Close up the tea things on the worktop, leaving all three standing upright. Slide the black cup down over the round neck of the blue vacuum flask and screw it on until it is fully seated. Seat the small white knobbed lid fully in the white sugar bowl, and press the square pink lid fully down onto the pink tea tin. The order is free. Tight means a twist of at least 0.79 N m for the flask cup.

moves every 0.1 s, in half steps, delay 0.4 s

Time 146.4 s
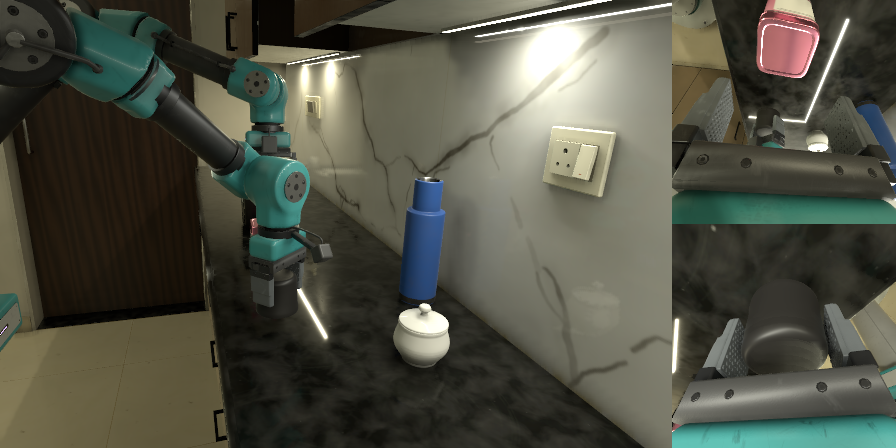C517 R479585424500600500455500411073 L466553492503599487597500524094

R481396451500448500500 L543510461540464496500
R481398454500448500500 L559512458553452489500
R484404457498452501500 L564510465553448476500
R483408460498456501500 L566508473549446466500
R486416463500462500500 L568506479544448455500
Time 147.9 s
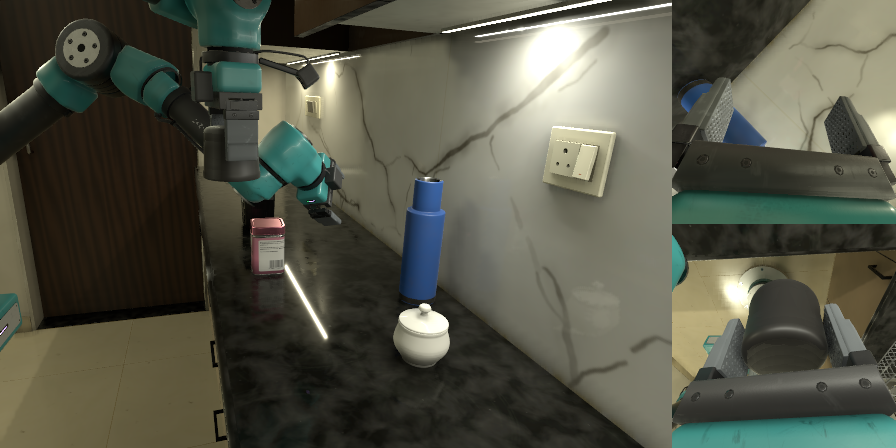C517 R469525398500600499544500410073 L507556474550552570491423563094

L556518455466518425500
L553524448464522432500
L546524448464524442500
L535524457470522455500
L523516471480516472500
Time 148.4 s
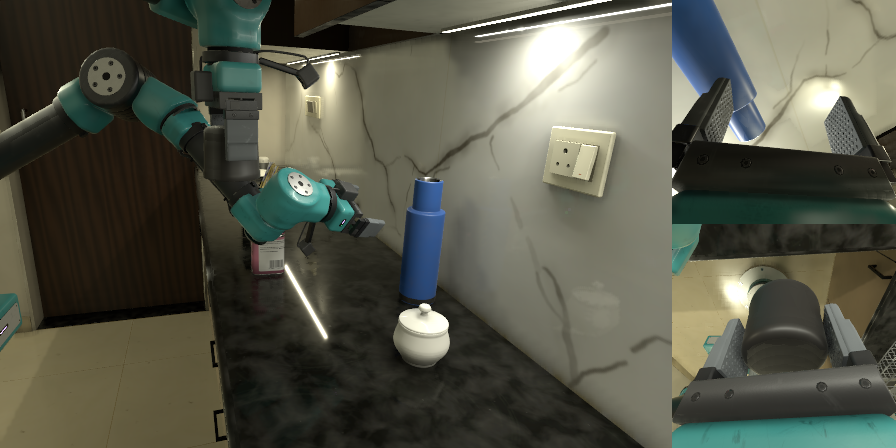C517 R469526398500600499544500410073 L523560463579518559450464578094

L512508486492508486500
hold
hold
hold
hold
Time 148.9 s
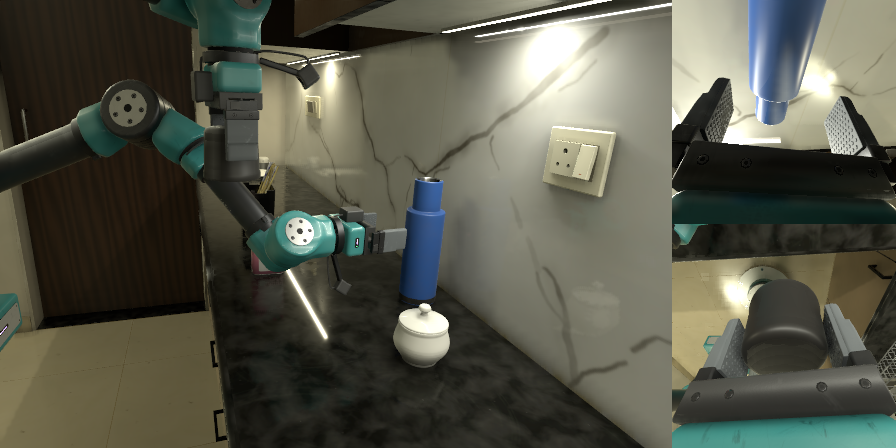C517 R469526398500600499544500410073 L531565453590500544456500590094

L519500505
L539502510
L551504519
L556502522
L557500526
L555500528
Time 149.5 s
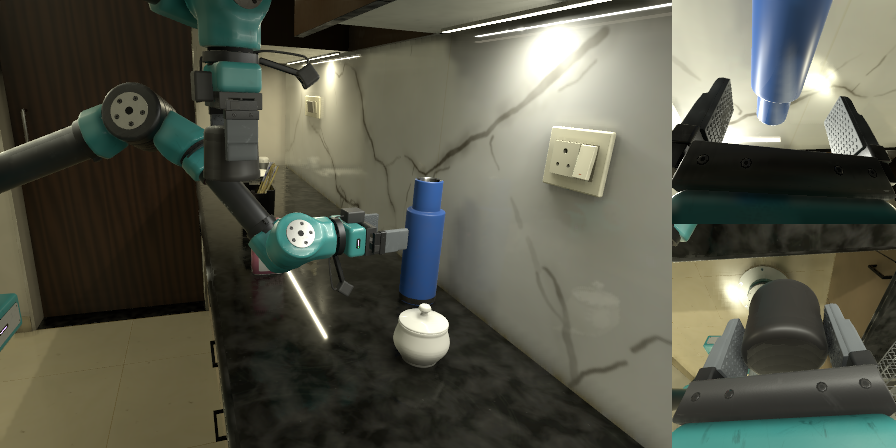C517 R469526398500600499544500410073 L534565454590500544456500590094

L544500524
L534502517
L520500509
hold
hold
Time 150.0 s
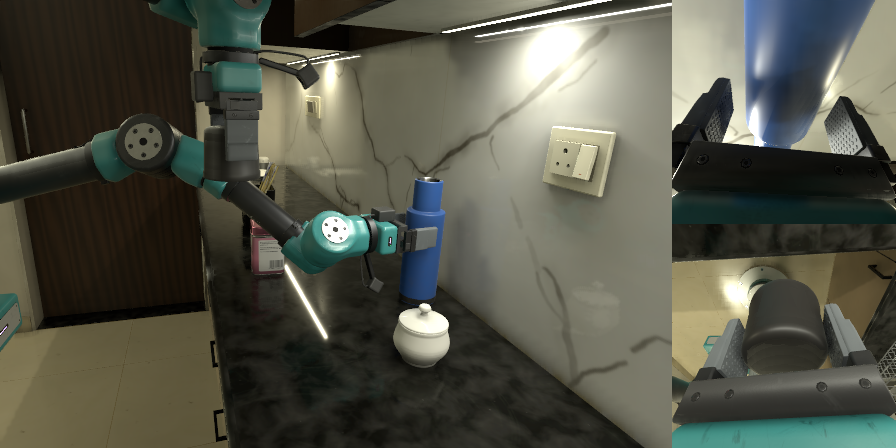C517 R469526398500600499544500410073 L549565460590500544456500590094

L500500500500500500460
L500500500500500500460
L500500500500500500460
L500500500500500500460
L500500500500500500460
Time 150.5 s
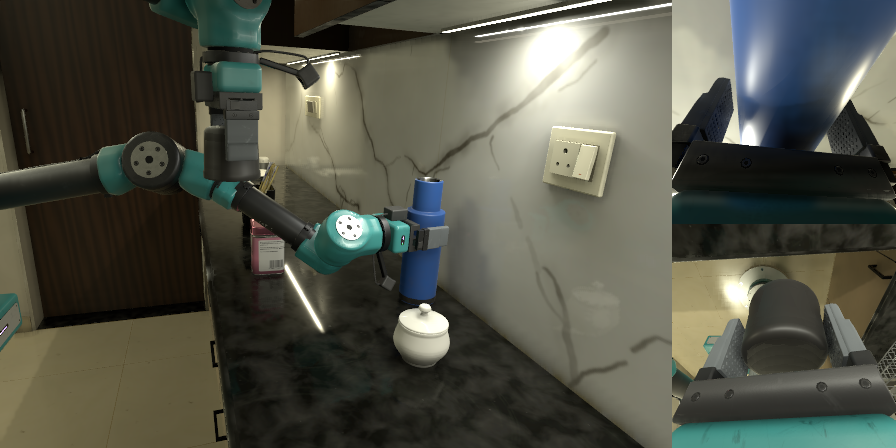C517 R469526398500600499544500410073 L552565462590500544456500590092

L500500500500500500490
L499496498500500500490
L496486495500500500490
L488474489
L472476471
L457488452500502500500
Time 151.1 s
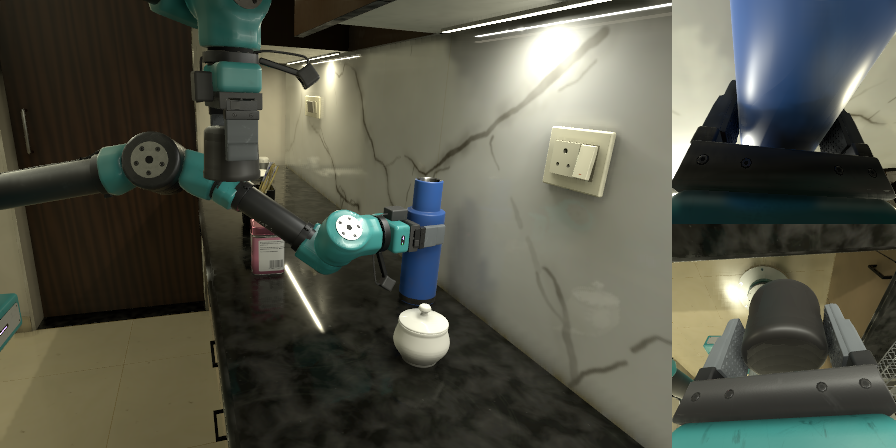C517 R469526398500600499544500410073 L552565462590500544456500590072

L446496438
L438498432500502500500
L434498427499504498500
L433498428499504498500
L434498427500504500500
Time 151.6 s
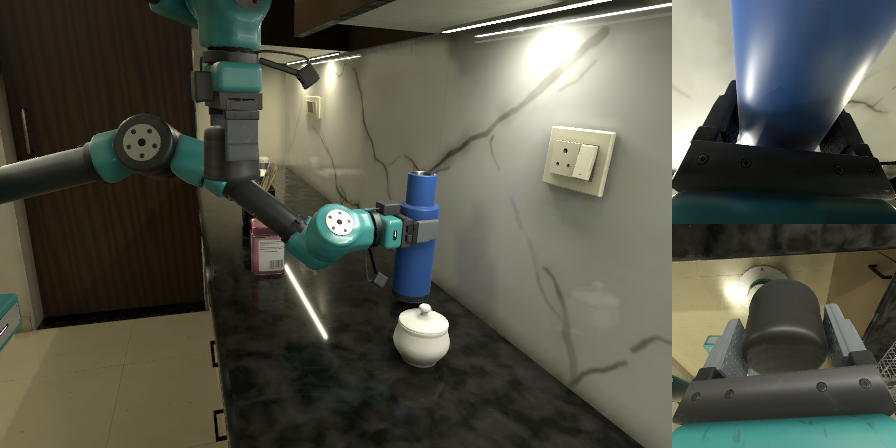C517 R469526398500600499544500410073 L545561454590500543457500590072

L434498427500504500500
L437498430500504500500
L436500429500504500500
L434498427500504500500
L436500429500504500500
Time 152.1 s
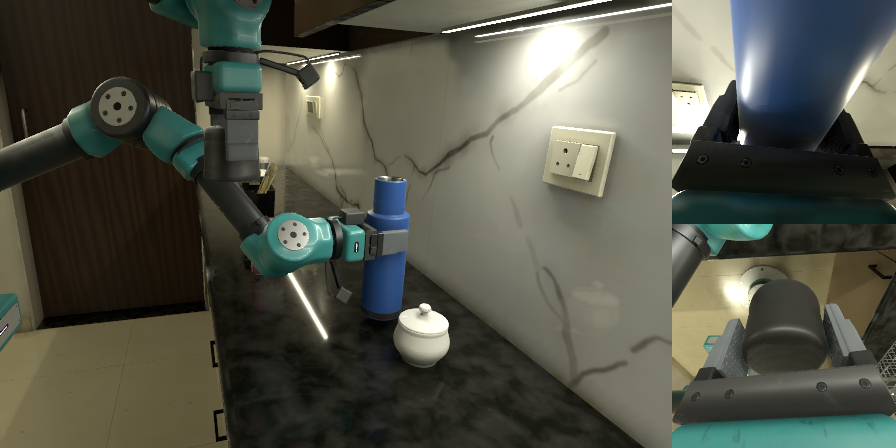C517 R469526397500600499544500410073 L527561434592500539461500592072

L436498429502504499500
L437498427502504499500
L437500427500504500500
L434500427500504500500
L437498433499504498500
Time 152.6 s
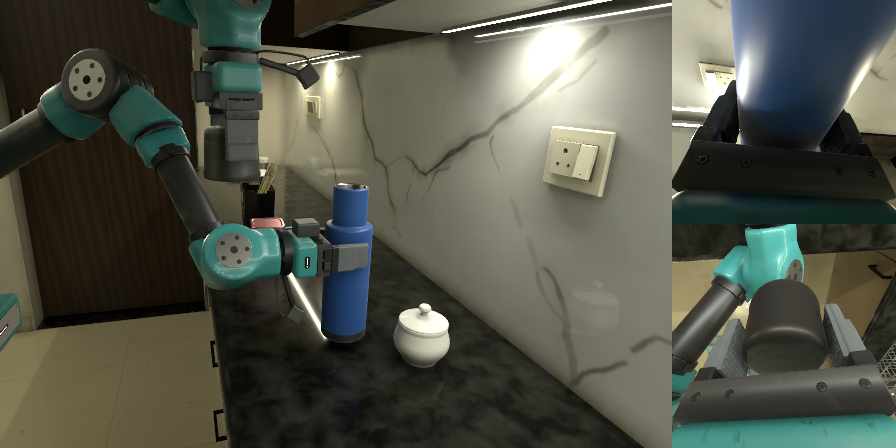C517 R469526398500600499544500410073 L509561415594500535465500594072

L441498439
L445498460500504500500
L451500483
L460504501500504500500
L469510506500504500500
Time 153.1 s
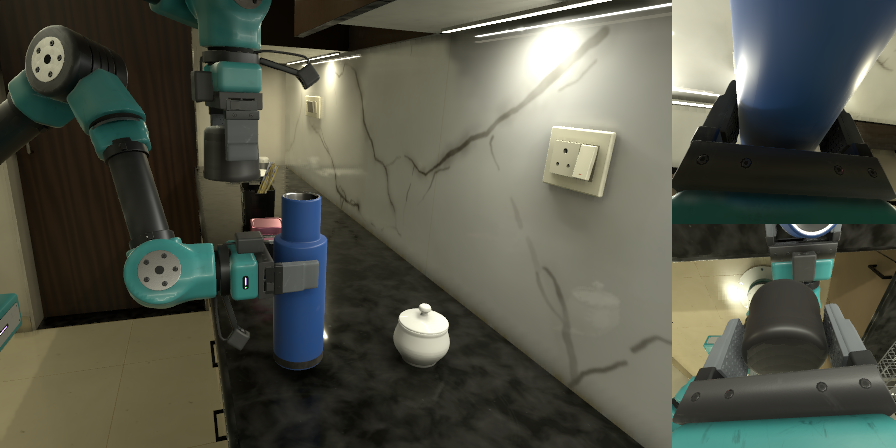C517 R469526398500600499544500410073 L492561396595500532468500595072

L482516507
L494520502
L500514500
hold
hold
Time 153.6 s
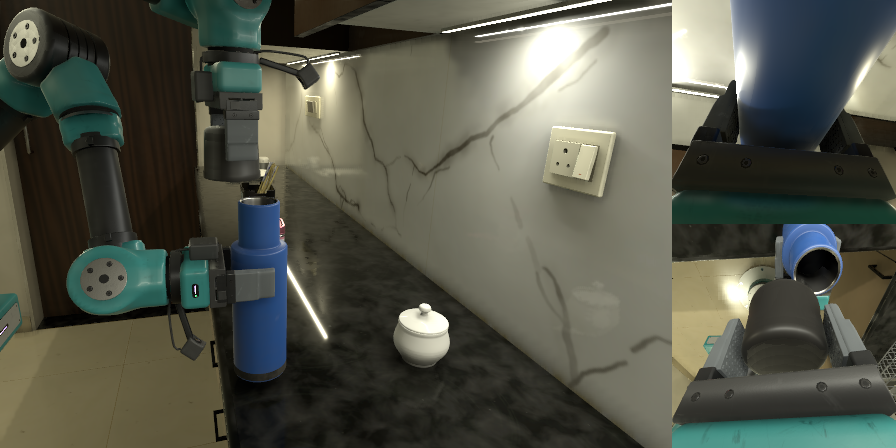C517 R469526398500600499544500410073 L480563393596500528472500596072

hold
R514508492
R528520480
R539526475
R539528475
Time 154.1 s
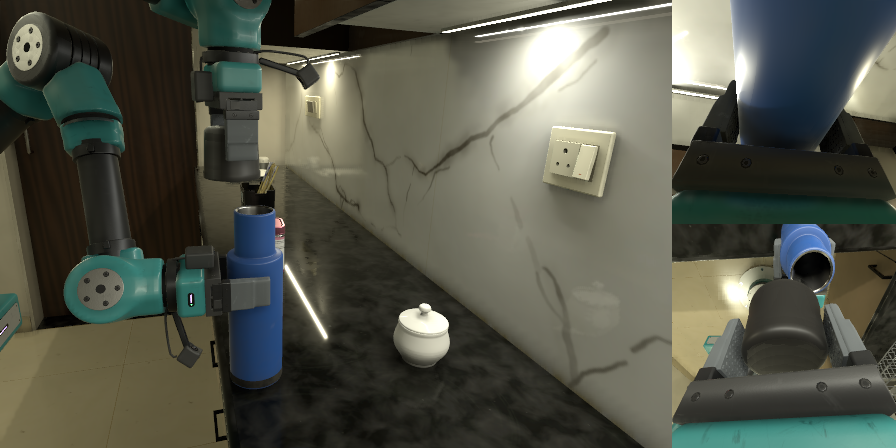C517 R469526398500600499544500410073 L480565393596500528472500596072

R525528483
R509528493
R502526499
R500520500
hold
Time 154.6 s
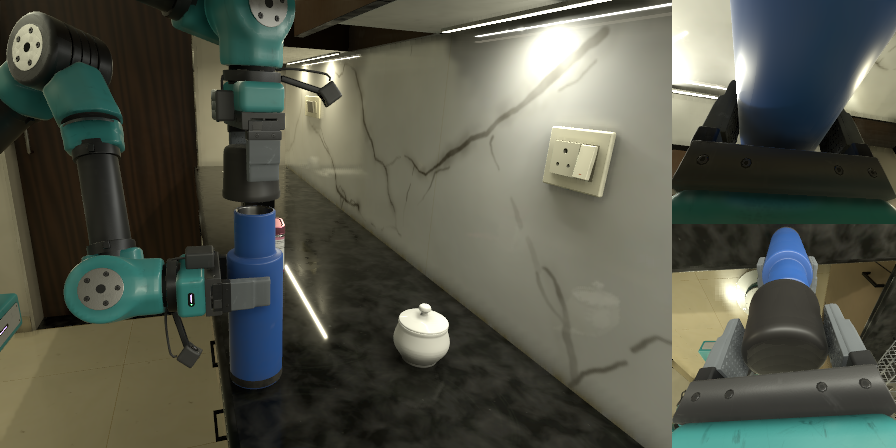C517 R477532392500600500544500410073 L480565393596500528472500596072

R500502500
hold
hold
R500506500
R500516500
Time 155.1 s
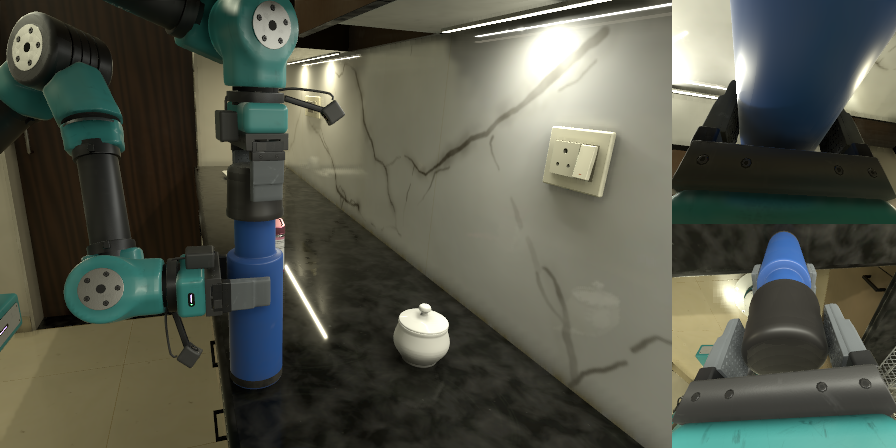C517 R477537392500600499544500410073 L480565393596500528472500596072

R500524500
R500526500
R500524500
R500522500
R500520500
R500518500
R500514500500506500500
